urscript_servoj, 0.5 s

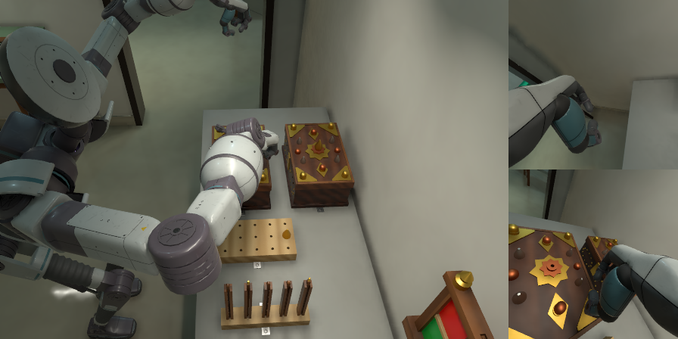R joints 147 31 -108 113 -101 47 -136, 694 82 172, 1 0 -100, 70 72 1, 13, tips 24 35 134, 26 82 135, 9 54 93. L joints 152 83 -84 112 70 -103 60, 623 556 375, -1 0 -100, -77 -64 1, 10, tips 24 -37 133, 26 -79 135, 9 -54 93. Torso joints 289. Base. Camera 587 -807 1130, 6 66 -74, 100 -6 2
servoj([2.5723, 0.5451, -1.8890, 1.9745, -1.7628, 0.8198, -2.3746]) # right
rq_move(227) # right
set_thumb([0.024, 0.035, 0.134]) # right
set_index([0.026, 0.082, 0.135]) # right
set_middle([0.009, 0.054, 0.093]) # right
servoj([2.6480, 1.4455, -1.4633, 1.9525, 1.2266, -1.8004, 1.0473]) # left
rq_move(234) # left
set_thumb([0.024, -0.037, 0.133]) # left
set_index([0.026, -0.079, 0.135]) # left
set_middle([0.009, -0.054, 0.093]) # left
set_torso([0.289])
set_base([0.000, 0.000, 0.0000])

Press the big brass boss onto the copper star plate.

servoj([2.7392, 0.4785, -2.0899, 1.9761, -1.6931, 0.6509, -2.3307]) # right
servoj([2.6470, 1.4465, -1.4640, 1.9527, 1.2264, -1.7991, 1.0472]) # left
rq_move(233) # left
set_thumb([0.024, -0.036, 0.133]) # left
set_base([0.000, 0.000, 0.0001])
